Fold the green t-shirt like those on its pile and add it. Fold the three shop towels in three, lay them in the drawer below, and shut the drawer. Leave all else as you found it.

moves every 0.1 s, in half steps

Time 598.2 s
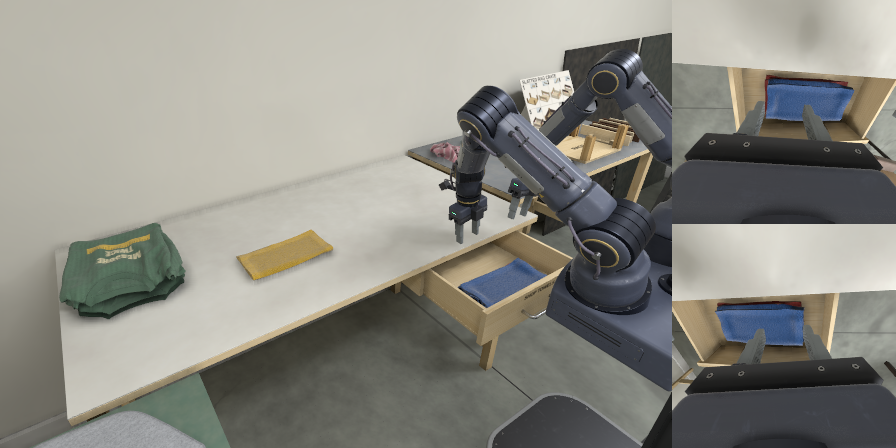C530 R644676556487599491583516553054e667556513 L595676525513599508583484553054e576564462

R453490573 L457490575
R453490573 L459490575501500498500
R458490566500500503500e482542529 L464490569502500497500
R463490560499500504500e487542530 L465490561
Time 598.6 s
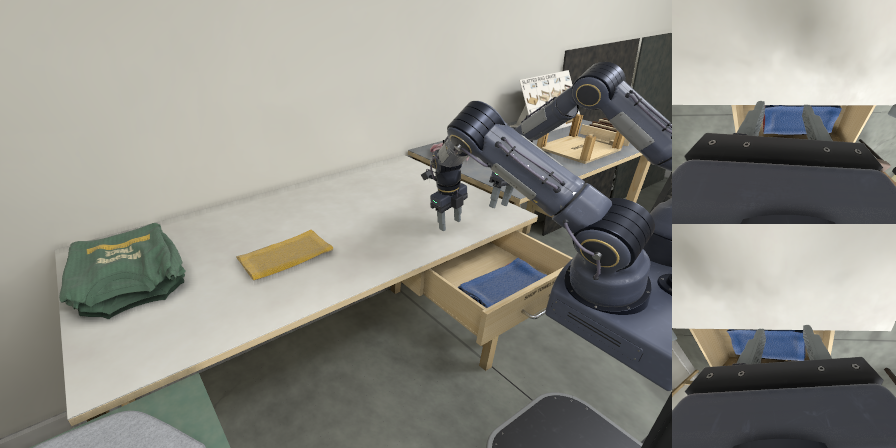C530 R633674571485598490583518553054e663564520 L586674541516598509583481553054e574573468

R468492551 L469492552
R474494540499500502500 L477492543503500500500
R486496522 L487494523
hold
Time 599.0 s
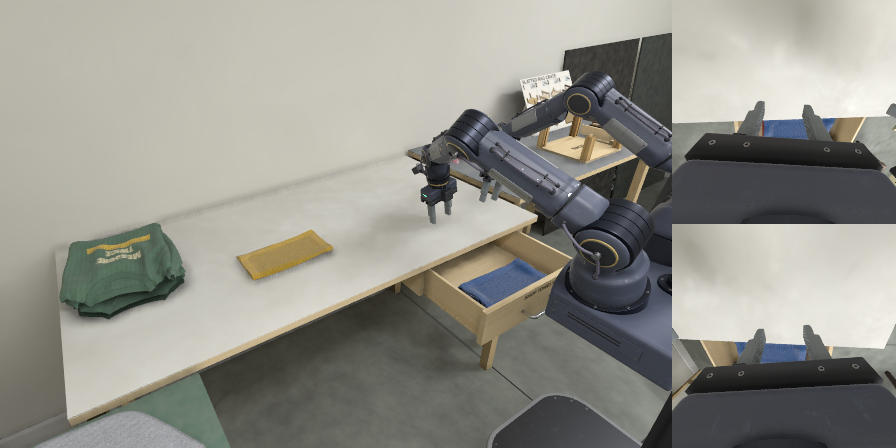C530 R628673579484598489583519553054e662570524 L581673548516598510583481552054e573578472

hold
hold
R503498500
B501503500
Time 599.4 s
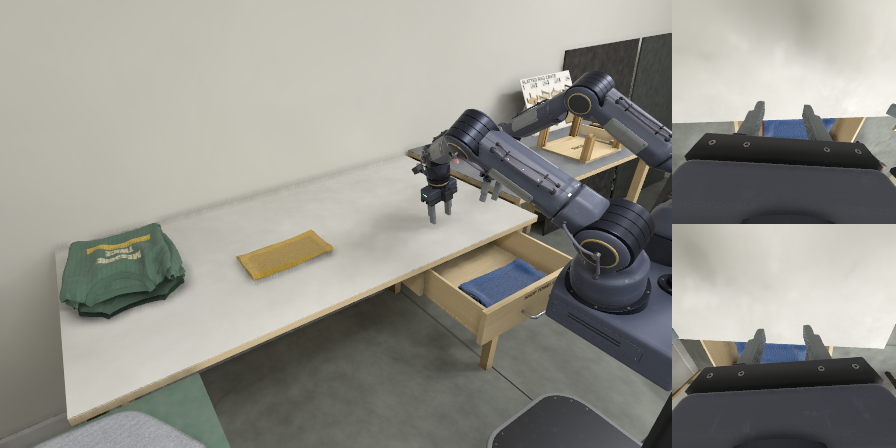C530 R629673578484598489583519553054e662570524 L581673548516598511583481552054e573578472

B503509500
B506517500
L498500499 B508524501
B510530501
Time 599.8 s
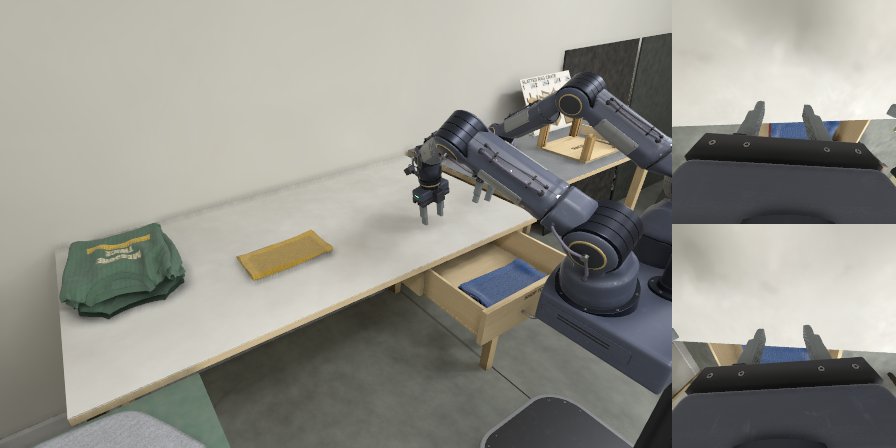C530 R620673576484598489582519553054e655570523 L573673546516598510583481553054e567578471

B512536501
B515542500
B516547500
B517551501
